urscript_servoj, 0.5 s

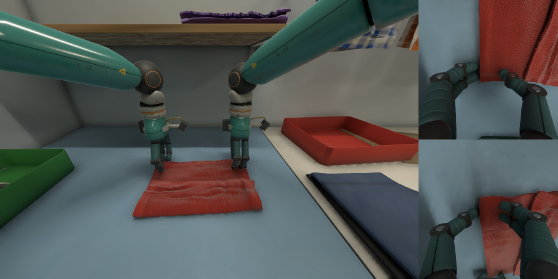R joints 95 22 -113 51 -61 62 37, 554 -84 21, -5 -1 -100, -100 -5 5, 36, tips 0 -27 146, 12 26 146, -12 26 147. L joints 80 36 -82 66 -93 73 -131, 541 141 24, -2 0 -100, -100 -5 2, 36, tips 0 27 146, 12 -26 147, -12 -26 147. Torso joints 485. Base. Head 0 29. Camera 199 0 289, 88 0 -48, 0 -100 0
servoj([1.6585, 0.3905, -1.9641, 0.8898, -1.0695, 1.0837, 0.6393]) # right
rq_move(182) # right
set_thumb([0.000, -0.027, 0.146]) # right
set_index([0.012, 0.026, 0.146]) # right
set_middle([-0.012, 0.026, 0.147]) # right
servoj([1.3922, 0.6323, -1.4312, 1.1552, -1.6262, 1.2820, -2.2809]) # left
rq_move(183) # left
set_thumb([0.000, 0.027, 0.146]) # left
set_index([0.012, -0.026, 0.147]) # left
set_middle([-0.012, -0.026, 0.147]) # left
set_torso([0.485])
set_base([0.000, 0.000, 0.0000])
set_head([-0.0009, 0.5006])

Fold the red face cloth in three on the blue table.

servoj([1.6454, 0.3800, -1.9642, 0.8696, -1.0720, 1.0794, 0.6313]) # right
rq_move(181) # right
set_thumb([0.000, -0.028, 0.146]) # right
set_middle([-0.012, 0.026, 0.146]) # right
servoj([1.3836, 0.6220, -1.4338, 1.1373, -1.6305, 1.2718, -2.2897]) # left
rq_move(182) # left
set_thumb([0.000, 0.027, 0.145]) # left
set_index([0.012, -0.026, 0.146]) # left
set_base([0.000, 0.000, -0.0001])
set_head([0.0000, 0.5019])
